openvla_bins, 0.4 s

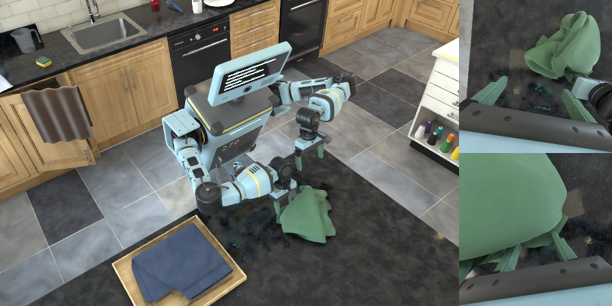R 232 228 1586, 15 82 55, -81 42 -40, 62. L 335 33 1568, 16 82 55, -82 42 -39, 110. Base. Camera 2229, -4 -72 -69

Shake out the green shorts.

129 133 130 128 128 128 145 128 128 128 128 128 128 255 128 128 128
